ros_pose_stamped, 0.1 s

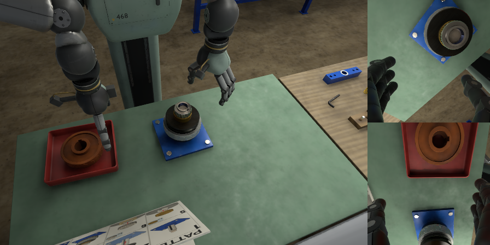R 407 -192 179, 0 -1 -100, -100 2 0, 126, tips 0 -80 143, 23 78 144, 0 78 144, -23 78 145. L 406 135 218, -1 0 -100, -81 -59 1, 108, tips 0 63 145, 23 -60 147, 0 -63 147, -23 -60 147. Base. Camera 855 -131 716, -56 24 -80, 35 94 4
right_pose: {position: {x: 0.4068, y: -0.1925, z: 0.1787}, orientation: {x: 0.701, y: -0.713, z: 0.001, w: 0.004}}
right_gripper: {position: 0.1261}
right_thumb: {thumb_x: 0.0000, thumb_y: -0.0800, thumb_z: 0.1429}
right_index: {index_x: 0.0230, index_y: 0.0781, index_z: 0.1442}
right_middle: {middle_x: 0.0000, middle_y: 0.0780, middle_z: 0.1443}
right_ring: {ring_x: -0.0230, ring_y: 0.0777, ring_z: 0.1448}
left_pose: {position: {x: 0.4055, y: 0.1351, z: 0.2183}, orientation: {x: 0.892, y: -0.452, z: -0.002, w: 0.004}}
left_gripper: {position: 0.1083}
left_thumb: {thumb_x: 0.0000, thumb_y: 0.0631, thumb_z: 0.1450}
left_index: {index_x: 0.0230, index_y: -0.0600, index_z: 0.1468}
left_middle: {middle_x: 0.0000, middle_y: -0.0629, middle_z: 0.1467}
left_ring: {ring_x: -0.0230, ring_y: -0.0597, ring_z: 0.1468}
base: {forward: 0.0000, left: 0.0000, turn_left: 0.000}

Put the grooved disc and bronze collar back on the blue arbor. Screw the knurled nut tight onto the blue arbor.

right_pose: {position: {x: 0.4068, y: -0.1927, z: 0.1787}, orientation: {x: 0.701, y: -0.713, z: 0.002, w: 0.005}}
right_thumb: {thumb_x: 0.0000, thumb_y: -0.0798, thumb_z: 0.1430}
right_index: {index_x: 0.0230, index_y: 0.0776, index_z: 0.1447}
right_middle: {middle_x: 0.0000, middle_y: 0.0783, middle_z: 0.1447}
right_ring: {ring_x: -0.0230, ring_y: 0.0776, ring_z: 0.1450}
left_pose: {position: {x: 0.4066, y: 0.1670, z: 0.2275}, orientation: {x: 0.920, y: -0.393, z: -0.002, w: 0.000}}
left_gripper: {position: 0.1132}
left_thumb: {thumb_x: 0.0000, thumb_y: 0.0669, thumb_z: 0.1449}
left_index: {index_x: 0.0230, index_y: -0.0631, index_z: 0.1466}
left_middle: {middle_x: 0.0000, middle_y: -0.0645, middle_z: 0.1465}
left_ring: {ring_x: -0.0230, ring_y: -0.0627, ring_z: 0.1468}
base: {forward: 0.0001, left: -0.0001, turn_left: -0.001}
